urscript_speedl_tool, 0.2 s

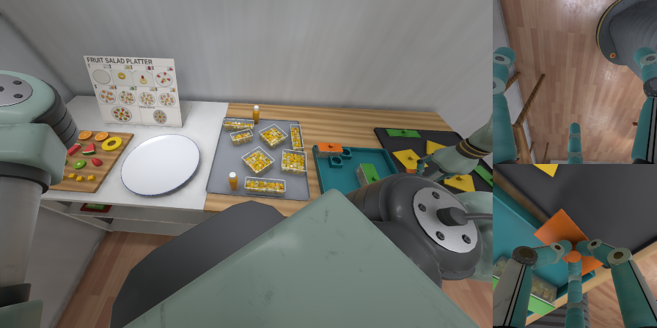R 633 512 302, 0 100 0, 20 0 -98, 9, tips 0 -13 146, 9 5 146, -13 8 146. L -470 310 -34, 0 100 0, 85 0 52, 142, tips 0 82 147, 71 -41 147, -71 -41 147. Base. Head -31 54. Camera 584, 0 81 58, 100 0 0

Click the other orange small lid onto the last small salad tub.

speedl(in_tool([-0.184, -0.109, -0.087, 0.00, 0.01, 0.34]), a=5) # right
rq_move(239) # right
set_thumb([0.000, 0.000, 0.000]) # right
set_index([0.000, 0.000, 0.000]) # right
set_middle([0.000, 0.000, 0.000]) # right
speedl(in_tool([0.000, 0.000, 0.000, 0.00, 0.00, 0.00]), a=5) # left
rq_move(0) # left
set_thumb([0.000, 0.000, 0.000]) # left
set_index([0.000, 0.000, 0.000]) # left
set_middle([0.000, 0.000, 0.000]) # left
set_base([0.000, 0.000, 0.00])
set_head([0.00, 0.00])
